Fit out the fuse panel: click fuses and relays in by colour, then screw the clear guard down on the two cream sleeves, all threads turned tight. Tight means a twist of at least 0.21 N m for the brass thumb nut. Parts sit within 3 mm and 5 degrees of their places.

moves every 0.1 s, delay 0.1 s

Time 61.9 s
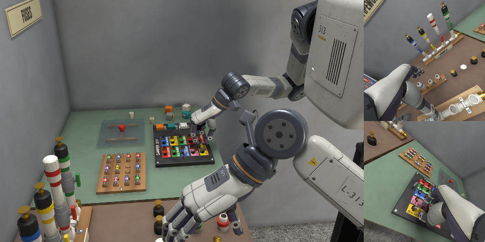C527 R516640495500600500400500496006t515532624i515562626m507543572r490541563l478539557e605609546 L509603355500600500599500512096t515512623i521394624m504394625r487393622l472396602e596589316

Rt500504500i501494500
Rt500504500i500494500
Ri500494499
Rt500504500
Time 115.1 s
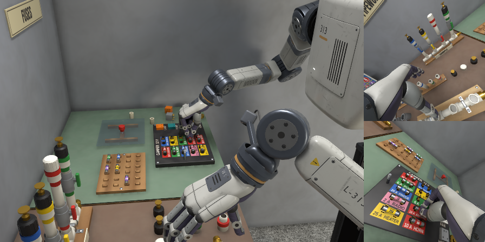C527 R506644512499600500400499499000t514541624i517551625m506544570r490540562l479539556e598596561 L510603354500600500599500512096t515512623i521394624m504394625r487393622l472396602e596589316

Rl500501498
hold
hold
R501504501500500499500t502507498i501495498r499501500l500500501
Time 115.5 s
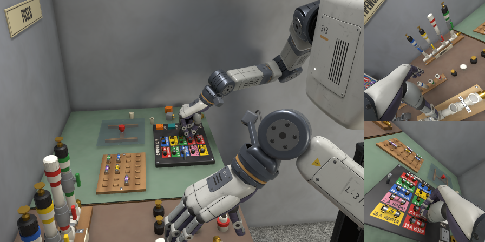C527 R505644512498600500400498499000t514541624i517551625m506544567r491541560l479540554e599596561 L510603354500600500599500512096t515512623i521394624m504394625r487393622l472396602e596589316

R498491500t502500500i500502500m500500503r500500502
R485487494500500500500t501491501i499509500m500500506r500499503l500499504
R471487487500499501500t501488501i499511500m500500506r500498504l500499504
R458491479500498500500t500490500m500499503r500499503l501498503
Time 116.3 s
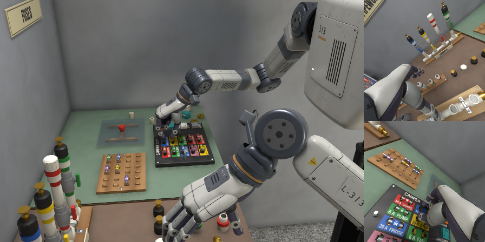C527 R483639502499600500400499496008t515530624i515563625m506543574r490540565l478539559e578604552 L509603355500600500599500512096t515512623i521394624m504394625r487393622l472396602e596589315

R443499474500497500500
R443500474500498500500
R442501474500498500500
R442504474500498500500
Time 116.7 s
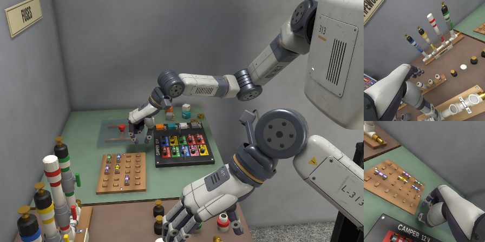C527 R462639492500600500400500493008t515530624i515563625m506543575r490540566l478539559e558606538 L509603355500600500599500512096t515512623i521394624m504394625r487393622l472396602e596589315

R444506475500498500500
R453508478500498500500
R464507483
R480505491500499501500
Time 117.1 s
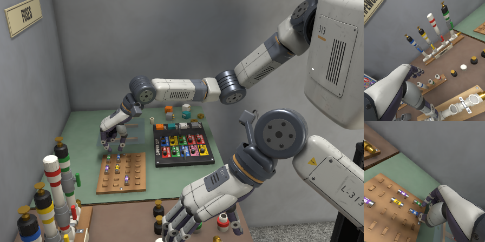C527 R442641482501600500401501490008t515530624i515563625m506543575r490540566l478539559e541603523 L509603355500600500599500512096t515512623i521394624m504394625r487393622l472396602e596589316

R492503498
hold
hold
hold
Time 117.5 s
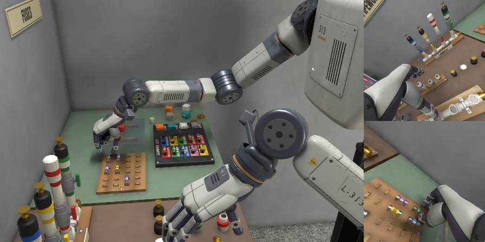C527 R438642481500600500401500489008t515530624i515563625m506543575r490540566l478539559e537601519 L509603355500600500599500512096t515512623i521394624m504394625r487393622l472396602e596589316

hold
R500504499
R501508498
R501512498
R500512499
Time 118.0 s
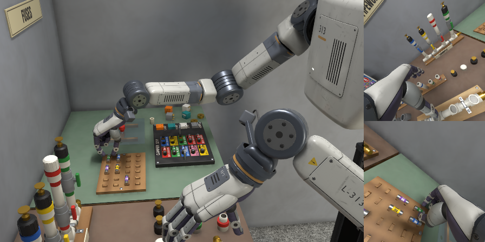C527 R438644480500600500401500489008t515530624i515563625m506543575r490540566l478539559e537601518 L509603355500600500599500512096t515512623i521394624m504394625r487393622l472396602e596589315

R500510500
R500506501t500504500i500495500
hold
Rt500504500i501495500
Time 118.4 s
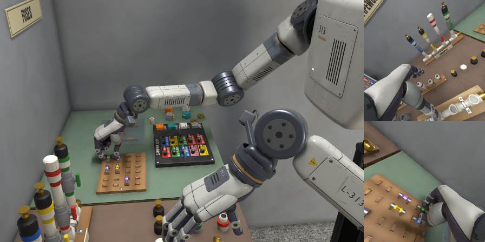C527 R438647480500600500401500489006t515532624i515561626m506543575r490540566l478539559e538602518 L509603355500600500599500512096t515512623i521394624m504394625r487393622l472396602e596589315

R500500500t500504500i501495500
Rt500504500i501495500
Rt500502500i500496500
Rt500503499i500496498m500500499
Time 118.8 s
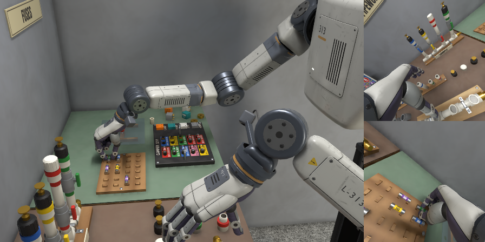C527 R438647481500600500401500489000t515535625i516557626m506543575r490540566l478539559e538602518 L509603355500600500599500512096t515512623i521394624m504394625r487393622l472396602e596589315

Rt501508497i501492496m500500497r500500498l501500498
R500500500t501511496i502489495r500500497
R500494500m500500497l501500497
R502488501t501511497i502490497m500500497r500500497
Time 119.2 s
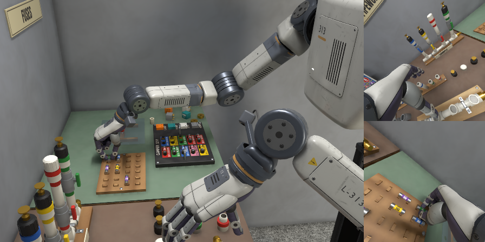C527 R438647481500600500401500489000t515535624i516556625m506544572r490540564l479539558e538602518 L509603355500600500599500512096t515512623i521394624m504394625r487393622l472396602e596589315

R512479506m500500497r500500497l501500497
R527476513m500500497
R543475522m500500497r500500497l500500498e530506540
R554479528m500500497l500500498e539505547
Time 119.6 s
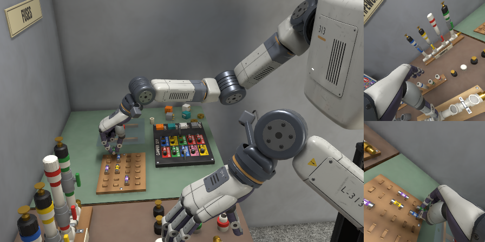C527 R445639483500600500401500489000t515536624i517556625m506544568r491540561l480539555e541603522 L509603355500600500599500512096t515512623i521394624m504394625r487393622l472396602e596589315

R561486531m500500497r499501497l500500498
R563494531
R564499531m500500497l500501499
R564502531
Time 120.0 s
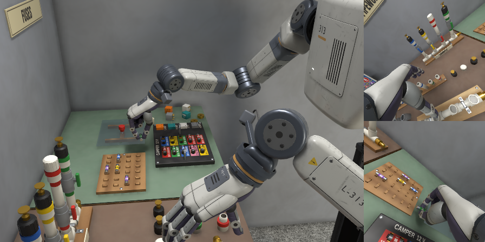C527 R467634495499600500401499489000t515536624i517556625m506544565r490540558l479539553e557604540 L509603355500600500599500512096t515512623i521394624m504394625r487393622l472396602e596589316

R564507531m500501498r500501499l500501499
R561514530
R552519526
R539520520t502510496r500501499l500501499
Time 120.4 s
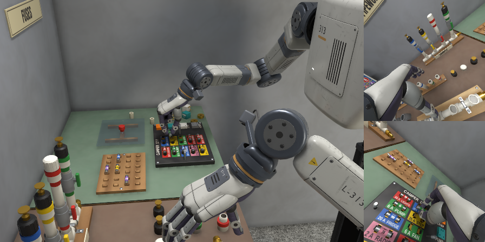C527 R490638507500600500401500489000t515536624i517556625m506545563r490541557l478541552e579600556 L509603355500600500599500512096t515512623i521394624m504394625r487393622l472396602e596589316

R522513511
hold
R501501500
R499501500
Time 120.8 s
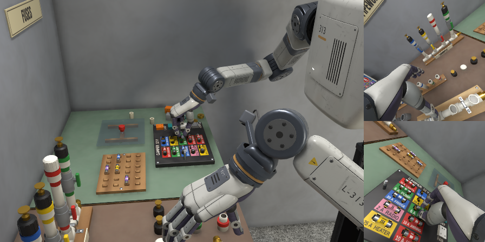C527 R498642511500600500401500489000t515536624i517556625m506545563r490542556l478542551e591596562 L509603355500600500599500512096t515512623i521394624m504394625r487393622l472396602e596589315

hold
R500502501500502500500
R500506501500506500500
R499508501500507500500
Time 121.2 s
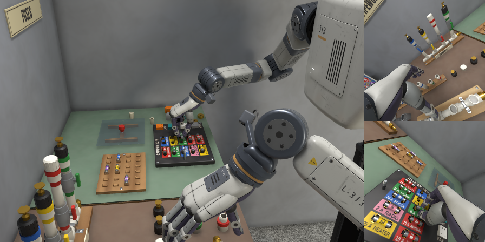C527 R498642511500600500400500490000t515536624i517556625m506545563r490542556l478542551e591596561 L509603355500600500599500512096t515512623i521394624m504394625r487393622l472396602e596589316

R499507500
R500504500500502500500t501505499i500495498
Rt500499500i500499500
Rt500497500i500502500
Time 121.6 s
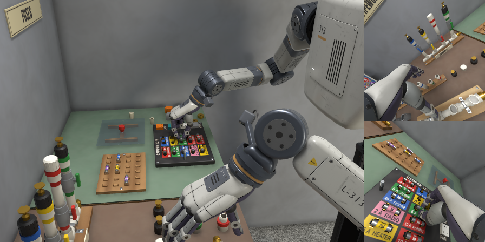C527 R498644511500600500400500496000t515536624i516557626m506545563r490542556l478542551e591599559 L509603355500600500599500512096t515512623i521394624m504394625r487393622l472396602e596589316

Rt500496500i500503500
hold
Rt500501500
R500496500t500501500
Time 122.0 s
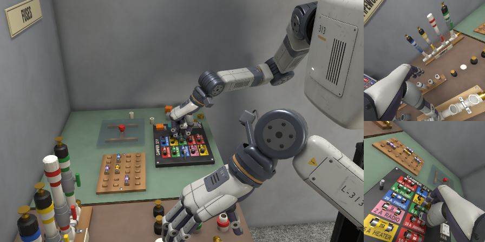C527 R498645511500600500400500496005t515532624i516560626m506545563r490542556l478542551e592599559 L509603355500600500599500512096t515512623i521394624m504394625r487393622l472396602e596589316

R499489501i499502500m500499504r500500503l500499503
R499486501t500503501i500495500m500499511r500498510l501497509
Rm500499511l501498508
R500497500i500494500
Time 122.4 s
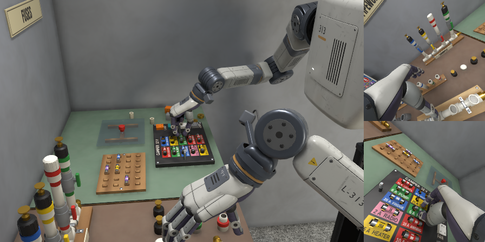C527 R498641512500600500400500496001t515535624i516559626m507543570r490540562l479539556e591598560 L509603355500600500599500512096t515512623i521394624m504394625r487393622l472396602e596589316

Rt500505500i501494499
Rt500505500i501495500
Rt500505500
R500503500t500502500i500499500
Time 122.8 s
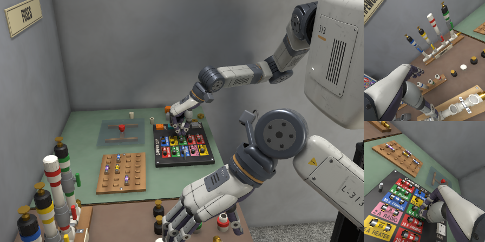C527 R498641512500600500400500496000t515539625i517553626m506543574r490540566l479539559e591598560 L509603355500600500599500512096t515512623i521394624m504394625r487393622l472396602e596589316

R500507500t500506498i500494498m500500499r500500499
R500511500t501511496i502489496m500500497r500500497l500500497
R500513500t501509497i502491497l501500497
R501516500i501492497m500500497r500500497
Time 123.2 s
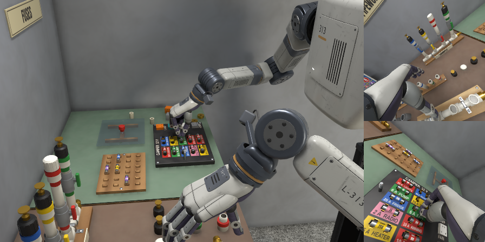C527 R498643511499600500400499496000t515541624i517551626m506544573r490540564l479539558e591598559 L509603355500600500599500512096t515512623i521394624m504394625r487393622l472396602e596589316

R502520500m500500497r500500497l501500498
R501520500m500500497l500500498
R502520501m500500497r500501498l500501498
hold
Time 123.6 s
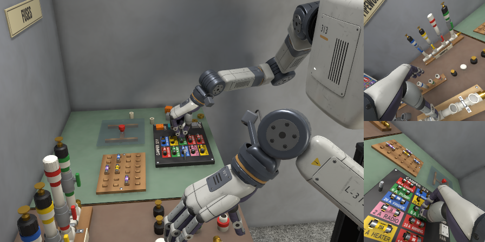C527 R498644511498600500400498496000t514540624i517551625m507544569r490540561l479539555e592599558 L510602354500600500599500512096t515512623i521394624m504394625r487393622l472396602e596589316

hold
R501505501500500498500t501506498i501495498
R498492499500500499500t500502499i500498499
R487487489t500498500i500501500
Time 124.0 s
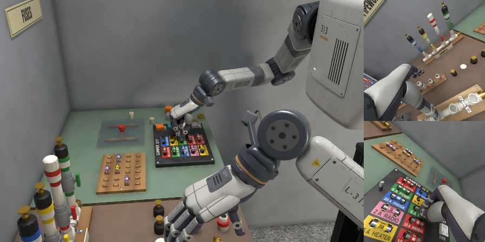C527 R498643511499600500400499496000t514541624i517552625m507544568r490541560l479540554e592599559 L510603354500600500599500512096t515512623i521394624m504394625r487393622l472396602e596589316

R474486478500499501500t500496500i500503500
R462490465t501490500i499512500m500500503r500500502l500500502
R454494459500498500500m500500505r500499503l500500503
R450497455500497499500m500500505
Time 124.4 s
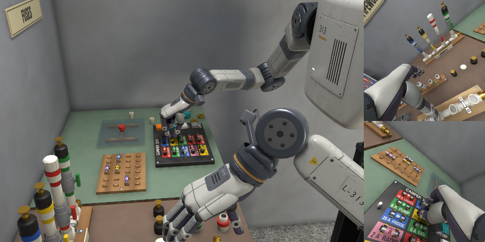C527 R488639502498600500400498495001t515535624i516557625m507543569r490541561l479540555e582603553 L510602355500600500599500512096t515512623i521394624m504394625r487393622l472396602e596589315

R448499455m500500502r500500502
R449499454500498500500m500500502r500500502l500500502
R450500455500498500500i499501500
R451502455500498500500r500500502
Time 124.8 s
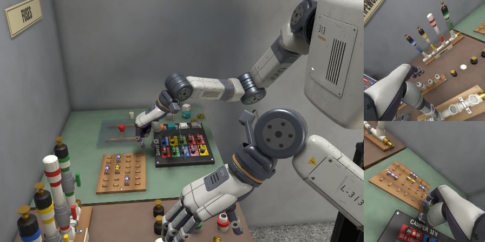C527 R468639485500600500400500492008t515530624i516563625m507543573r491540564l479540558e561609536 L509603355500600499599500512096t515512623i521394624m504394625r487393622l472396602e596589316

R452505457500498500500l500499501
R458507462500498500500
R467508471
R481506483
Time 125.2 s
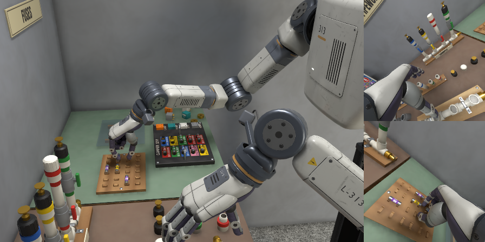C527 R451641469501600501401501489008t515530624i515564625m507544574r491540566l478539559e545607519 L509603355500600500599500512096t515512623i521394624m504394625r487393622l472396602e596589316

R493503494499500501500
hold
hold
R500501501500500500500
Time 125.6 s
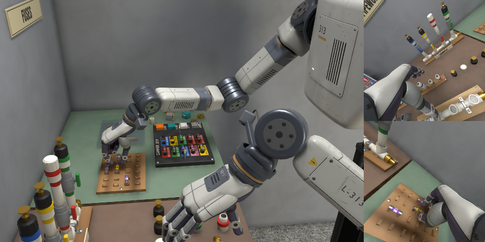C527 R448642466500600500401500489008t515530624i515564625m507544574r491540566l478539559e541606514 L509603355500600500599500512096t515512623i521394624m504394625r487393622l472396602e596589316

R500501500
R500503500
R500507499
R500511499
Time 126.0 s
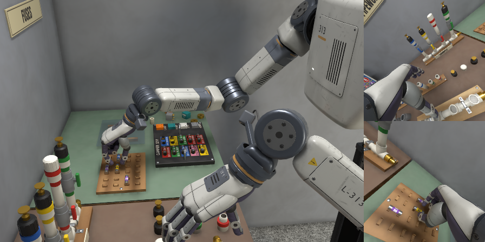C527 R448642466500600500401500489008t515530624i515564625m507544574r491540566l478539559e541606514 L509603355500600500599500512096t515512623i521394624m504394625r487393622l472396602e596589316

R500513499
R500511500
R500508500
Rt500504500i500496500
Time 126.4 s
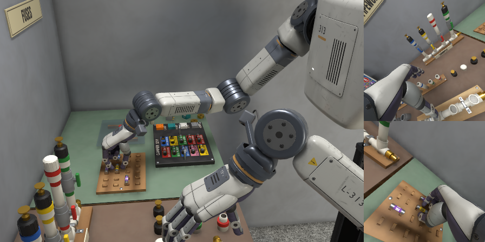C527 R448647466500600500401500489008t515530624i515564625m507544574r491540566l478539559e542607513 L509603355500600500599500512096t515512623i521394624m504394625r487393622l472396602e596589316

R500501500
hold
Rt500503500i501496500
Rt500503500i501496500
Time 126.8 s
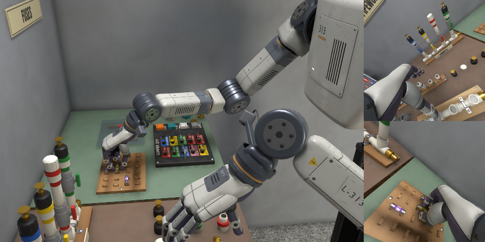C527 R448647466500600500401500489003t515534624i516560625m507544574r491540566l478539559e542607513 L509603355500600500599500512096t515512623i521394624m504394625r487393622l472396602e596589316

Rt500503500i501496500
Rt499500500i500499500
Rt500504498i500495498m500500499r500500499
Rt501508497i501491497m500500497r500500497l501500497
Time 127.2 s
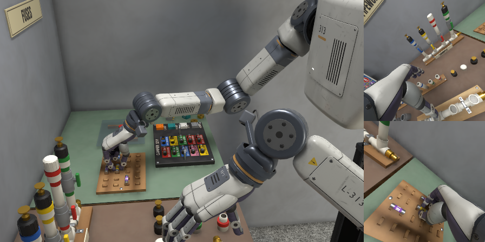C527 R448647466500600500401500489001t515535624i516558626m507544574r491540566l478539559e542607513 L509603355500600500599500512096t515512623i521394624m504394625r487393622l472396602e596589316

Rt502511496i502490496
R500497500m500500497r500500497
R500492500t501510497m500500497r500500497l501500498
R505486505m500500497l500500498
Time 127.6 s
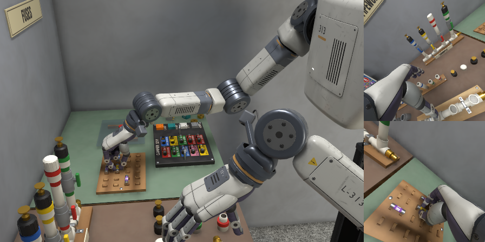C527 R448647466500600500401500489000t515536623i517557625m507544571r491540562l479539557e542607513 L509603355500600500599500512096t515512623i521394624m504394625r487393622l472396602e596589316

R514483515m500500497r499500497l500500498
R525483527m500500497r499500497l500500498e518502533
R535485536
R541488542m500500497r500501498l500501498
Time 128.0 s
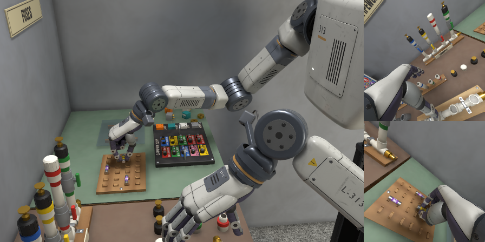C527 R454640472500600500401500489000t515536623i517557625m507544567r490540559l479539554e545607519 L509603355500600500599500512096t515512623i521394624m504394625r487393622l472396602e596589315

R544494545
R544498545
R544501546m500501498r500501499l500501499
R544503546
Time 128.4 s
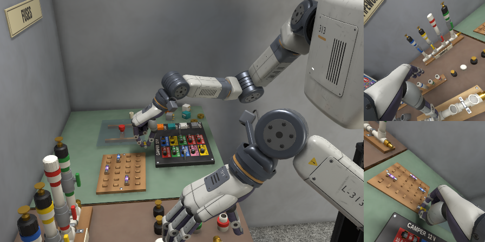C527 R470638489500600500401500489000t515536623i517557625m507544564r490541557l478540552e559608537 L509603355500600500599500512096t515512623i521394624m504394625r487393622l472396602e596589316

R543506545
R539509541t502509497r500501499l500501499
R532511533
R522509522
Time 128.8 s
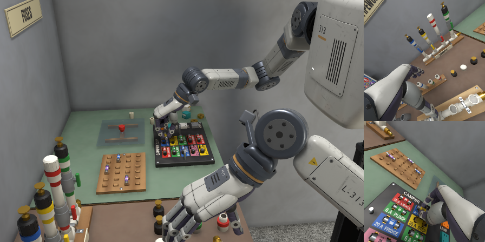C527 R486640506500600500401500489000t515536623i517557625m507545563r490542556l478542551e577602553 L509603355500600500599500512096t515512623i521394624m504394625r487393622l472396602e596589316

Rr499502499
R503502503
hold
hold
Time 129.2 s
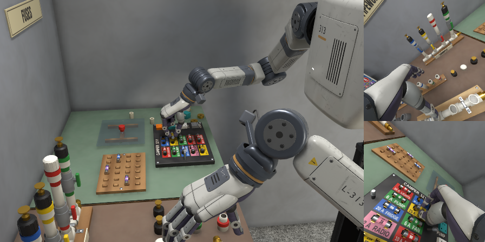C527 R490642510500600500401500489000t516536623i517557625m507545563r490543555l478542551e584599558 L509603355500600500599500512096t515512623i521394624m504394625r487393622l472396602e596589316

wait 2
R500503500500502500500
R500505500500504500500
R501506500500504500500
R501504500t501507498i500493498
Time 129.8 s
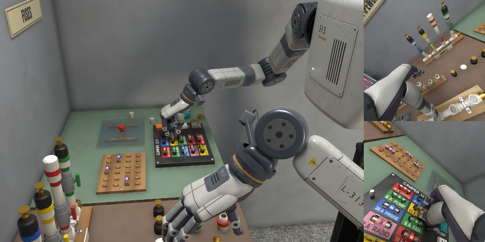C527 R490643510500600500400500491000t516536623i517557625m507545563r490543555l478542551e585600557 L509603355500600500599500512096t515512623i521394624m504394625r487393622l472396602e596589316

R500503500t500502499i500498499
Rt500499500i500501500
Rt500497500i501502500
Rt500498500
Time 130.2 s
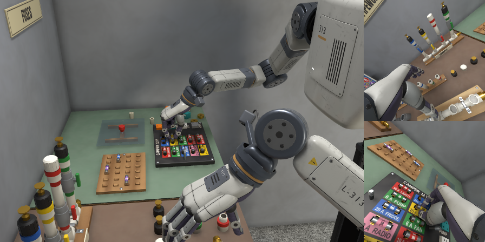C527 R490644510500600500400500493001t516536623i516558625m507545563r490543555l478542551e585601556 L509603355500600500599500512096t515512623i521394624m504394625r487393622l472396602e596589316

hold
R500498500
R500492501
R500487501t499502501i499496500m499499511r501497511l501497509
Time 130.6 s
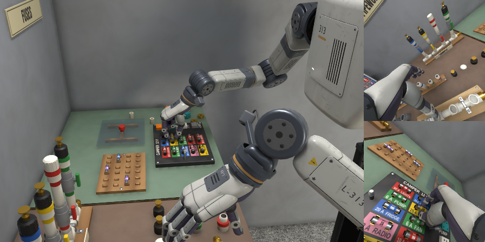C527 R490644510500600500400500493003t516534623i517560625m507545563r490543555l478542551e585601556 L509603355500600500599500512096t515512623i521394624m504394625r487393622l472396602e596589316

R500488501
Rt499503501i499496500r500498509
Rt500504500i500496500m500500503
Rt500505500i500496500
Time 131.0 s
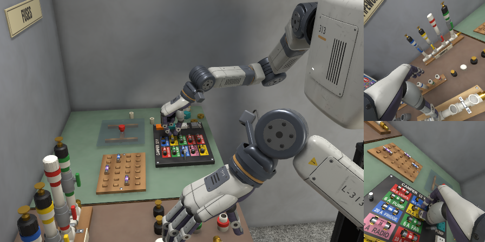C527 R490641511500600500400500493000t515536625i516556625m506544574r490540566l479539560e584599558 L509603355500600500599500512096t515512623i521394624m504394625r487393622l472396602e596589316

Rt500505500i500495500
R500501500t500505500
R500505500t501504499i501495499r500500499l500500499
R500510500t501509497i502490497m500500497r500500497l500500498
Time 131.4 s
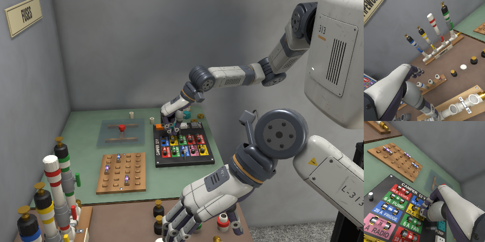C527 R490641511500600500400500493000t515540625i516553626m506543574r490540566l479539560e584599558 L509603355500600500599500512096t515512623i521394624m504394625r487393622l472396602e596589316

R500513500t501505498i501493498l501500497
R500514500t501507498i501492498m500500497r500500497
R501517500t501509497i501492497m500500497r500500497l501501497
R501521501m500500497
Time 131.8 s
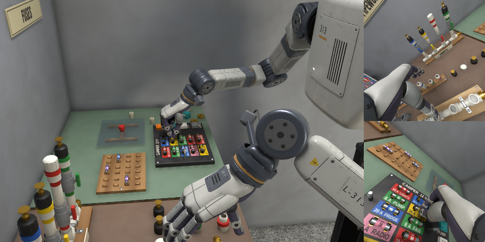C527 R490643510499600500400499493000t515540625i517551625m506543571r490540563l479539557e585600557 L510603354500600500599500512096t515512623i521394624m504394625r487393622l472396602e596589316

R502521501r500501498
Rm500500498l500500499
hold
hold
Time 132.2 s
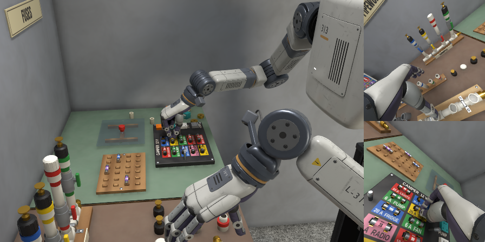C527 R490644510498600500400498493000t514539625i517550625m506544568r490541561l479540555e585601556 L510603354500600500599500512096t515512623i521394624m504394625r487393622l472396602e596589316

R501504501500500499500t501505499i501497499
R498491499500500500500t501500500i500501500m500500501
R486486491500499500500t500497500i500502500
R473485482t500493500i499507500m500500502r500500501l500500501
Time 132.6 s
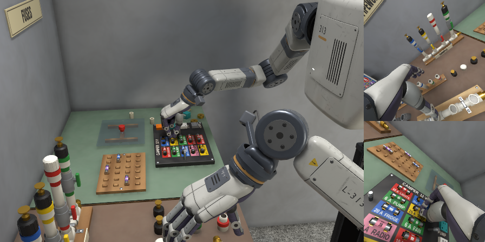C527 R489642510498600500400498493000t514539625i517552625m506544568r490541560l479540555e585601557 L509603355500600500599500512096t515512623i521394624m504394625r487393622l472396602e596589316

R460490472t500491500i498511500m500500503r500500502l500500502
R451494467500499500500r500499504
R445497465500498499500t501496500i499507500m500500502l500500502
R445499465m500500502r500500502l500500502
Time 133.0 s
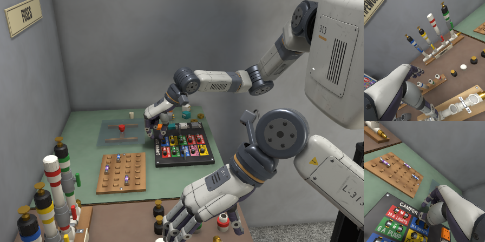C527 R474639500498600500400498491007t514531625i515561625m506544571r490540563l478540556e570605548 L509603355500600500599500512096t515512623i521394624m504394625r487393622l472396602e596589315

R446501464500498500500m500500502r500500502
R448504465500498500500m500500502
R455507470m500500502l501500501
R465508477
